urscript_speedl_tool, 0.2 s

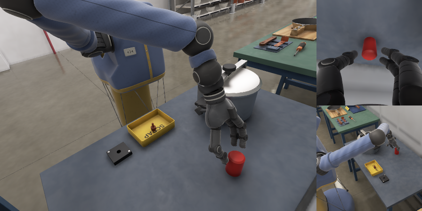R 188 468 367, 28 91 -30, 72 0 69, 63, tips 0 -43 177, 15 42 178, -15 41 178. Base. Camera 1322, -6 59 80, 99 10 0

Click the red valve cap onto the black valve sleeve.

speedl(in_tool([-0.002, 0.001, 0.106, 0.00, 0.00, 0.00]), a=5)
rq_move(149)
set_thumb([0.000, 0.000, 0.000])
set_index([0.000, 0.000, 0.000])
set_middle([0.000, 0.000, 0.000])
set_base([0.000, 0.000, 0.00])
